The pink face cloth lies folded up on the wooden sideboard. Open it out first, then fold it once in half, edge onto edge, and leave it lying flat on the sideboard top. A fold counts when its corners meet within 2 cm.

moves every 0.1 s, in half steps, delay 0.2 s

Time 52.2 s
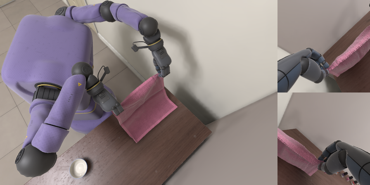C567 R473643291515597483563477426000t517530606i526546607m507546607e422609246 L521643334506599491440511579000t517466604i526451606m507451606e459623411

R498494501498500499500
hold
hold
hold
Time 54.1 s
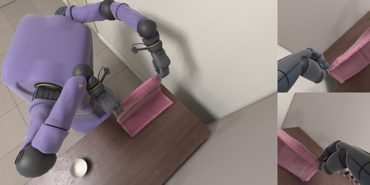C567 R472649292511599488565484426000t517530606i526546607m507546607e423610245 L521650335506600493438509578000t517466604i526451606m507451606e460624414

R510576484510496509500e502548478 L511576482493496494500
R516570479507494506500e498548477 L516570477490496491500
R521564475505492505500e495550478 L520568472487496488500
R521556475505492503500e492542483 L522558473487496488500
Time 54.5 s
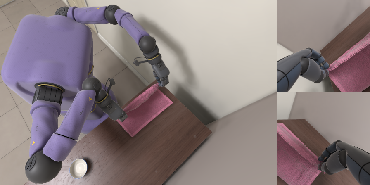C567 R474667289504600496568494427000t517530606i526546607m507546607e423620241 L523667332509599490436514575000t517466604i526451606m507451606e463633416

R521552475505492503500 L519552474487498488500
R519544476503494503500 L518544478487498488500
R518540478503494503500e495538488 L516540479487500488500t501493498
R516532479e496534491 L513534483488500491500
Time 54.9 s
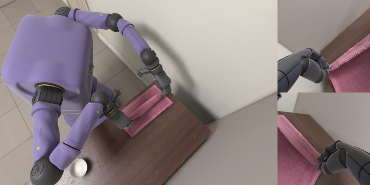C567 R479680283501600500572499431000t517530606i526546607m507546607e421629236 L528680325518596480436526572000t517466604i526451606m507451606e464642413

R513526483502496501500 L510528486492500492500
R509516490502496501500 L504516491493500494500
R505510495 L503510495495500495500t501492497m500503499
R502502499
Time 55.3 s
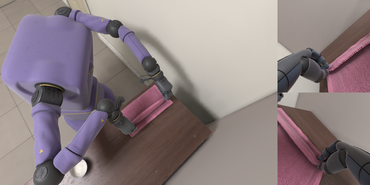C567 R483687279499600501574501433000t517530606i526546607m507546607e419636234 L532688321524593473438536570000t517465604i526451606m507451606e463649409

L496500501
hold
hold
hold
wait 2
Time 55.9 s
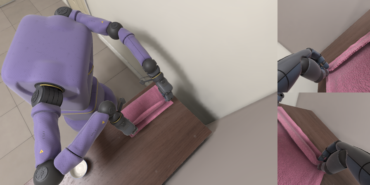C567 R484688278499600502574502433000t517530606i526546607m507546607e418637234 L533689320526593472438538569000t517465604i526451606m507451606e463651408

L493494502
hold
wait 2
R498498499 L498498501
R501498498 L498498499498498499500
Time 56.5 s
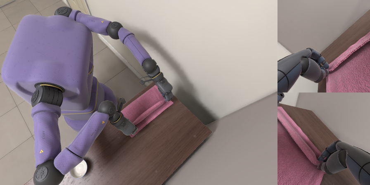C567 R484688278499600502574502433000t517530606i526546607m507546607e418637234 L533689320526593472438538569000t517465604i526451606m507451606e463651408

R503498497t501513496i500493496m500496498 L499496498t501496499i500505499m500502500
R503496495t500505498i500500498m500502499 L501496498497500497500t500503501i500499500m500498501
R503496495t500498499i500507499m500508499 L501496498495502497500t500508502i500496501m500495501
R503496497t500499499i500505499m500505499 L498494499495502497500t500510501i500493500m500493500
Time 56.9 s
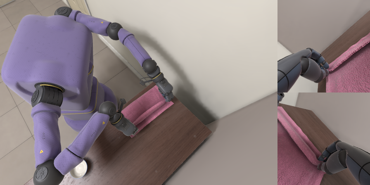C567 R484689277499600502574502433001t517530606i526546607m507546607e418637233 L533688319526592471438539568000t517466604i526451606m507451606e463651407

R502496499t500493499i500510499m500510499 L498492499493500494500t500511501i500493500m500493500
R502496499t500493500i500506500m500506500 L498494499493500494500t500506500
R505496497498500499500t500492500i500507500m500507500 L498494499493502494500t500504500i500496500m500496500
R506496493t500494500i500505500m500505500 L501494498493502494500t500503500i500496500m500496500
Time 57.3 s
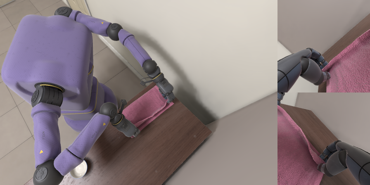C567 R485688276499600502574502433012t517527605i526555606m507555606e418637233 L534688318529590467440544567016t517476606i526444606m507444606e462652407

R508496492497500497500t500495500i500505500m500505500 L501494496493500494500i500497500m500497500
R509496490495500495500t500495500i500505500m500505500 L502492494491500494500t500504500i500497500m500497500
R509496488495500495500t500495500i500505500m500505500 L502492494492502492500
R509496488495502495500t500495500i500505500m500505500 L502492494492502492500t500504500i500497500m500497500
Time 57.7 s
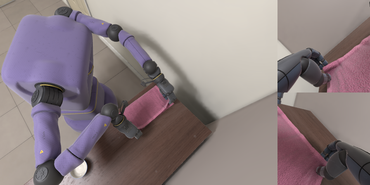C567 R487688274501600500574499433026t517520605i526561606m507561606e418637233 L536687316532587463443549565024t517479606i526440606m507440606e462654406

R511494488493502494500t500495500i500505500m500505500 L502492492491500494500
R511494488493502494500t500495500i500505500m500505500 L502490492491500494500i500498500m500498500
R511490488495500495500t500494500i500505500m500505500 L502486494490502491500
R509482488495500495500t500495500i500505500m500505500 L501480496490500491500t500503500i500497500m500497500
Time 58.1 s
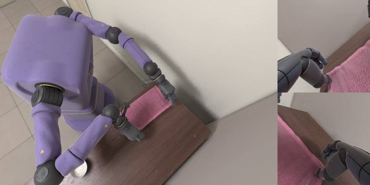C567 R490688271505600496574494433037t516514605i526567606m507567606e418638233 L538686314536583457446556562030t517483606i526437606m507437606e461656404

R507464487t500494500i500505500m500505500 L499466502491500494500
R503446490t500495500i500504500m500504500 L493448511495500495500t500505500i500495500m500495500
R490426497498500499500t500494500i500505500m500505500 L489430528502496501500
R477412502i500504500m500504500e489474503 L485416543508494508500t500504500i500496500m500496500
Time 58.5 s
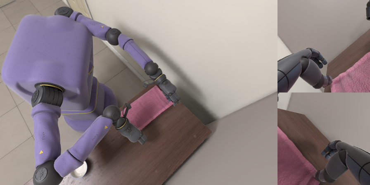C567 R492683268507599493573490433049t516508605i526573606m507573606e418638233 L539681313540578452450563559035t516485606i526434606m507434606e460657402

R469406506t500496500i500504500m500504500 L481412551512494511500
R467410508 L479420550515496512500
R473432507 L484440539513498512500
R482454506e505496503 L489458526508498508500
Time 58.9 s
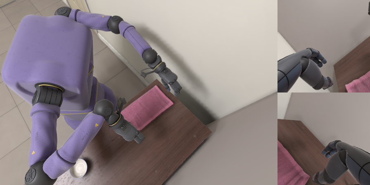C567 R488665269508599492573489433059t516503605i526578606m507578606e415633233 L537664321538583458444556561043t516489606i526430606m507430606e465647414

R493474502 L492478514
R498490501
hold
hold
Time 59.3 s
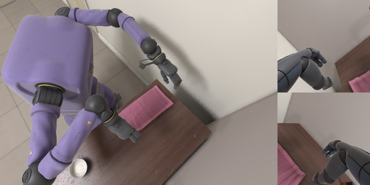C567 R485657269507599493573490433061t516502605i526578606m507578606e414632233 L535657326534587463440550563044t516489606i526430606m507430606e465639418

hold
hold
hold
hold
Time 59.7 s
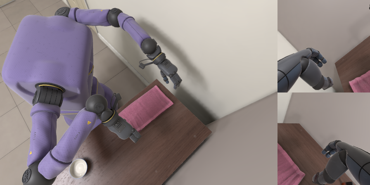C567 R485657269507599493573489433061t516502605i526578606m507578606e414632233 L535657326534587463440550563044t516489606i526430606m507430606e465639419

hold
hold
hold
hold
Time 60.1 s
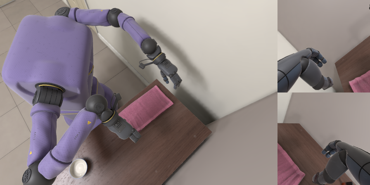C567 R485657269507599493573489433061t516502605i526578606m507578606e414632233 L535657326534587463440550563044t516489606i526430606m507430606e465639419

done
